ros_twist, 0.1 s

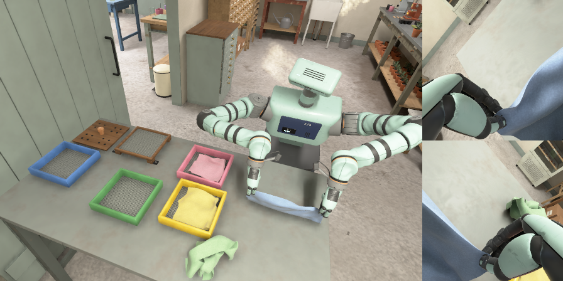R 574 -137 108, -22 0 -97, 97 0 -22, 0, tips 13 35 103, 17 46 104, 4 44 103. L 573 121 108, -22 0 -98, -98 0 22, 0, tips 13 -34 104, 18 -45 105, 4 -44 105. Base. Camera 1223 -118 858, -74 -23 -63, -32 94 4

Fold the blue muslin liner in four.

right_twist: {linear: {x: 0.070, y: 0.000, z: -0.064}, angular: {x: 0.00, y: 0.24, z: 0.00}}
right_gripper: {position: 0.000}
right_thumb: {thumb_x: 0.000, thumb_y: 0.000, thumb_z: 0.000}
right_index: {index_x: 0.000, index_y: 0.000, index_z: 0.000}
right_middle: {middle_x: 0.000, middle_y: 0.000, middle_z: 0.000}
left_twist: {linear: {x: 0.075, y: 0.003, z: -0.069}, angular: {x: 0.01, y: 0.23, z: 0.00}}
left_gripper: {position: 0.000}
left_thumb: {thumb_x: 0.000, thumb_y: 0.000, thumb_z: 0.000}
left_index: {index_x: 0.000, index_y: 0.000, index_z: 0.000}
left_middle: {middle_x: 0.000, middle_y: 0.000, middle_z: 0.000}
cmd_vel: {linear: {x: 0.000, y: 0.000}, angular: {z: 0.00}}
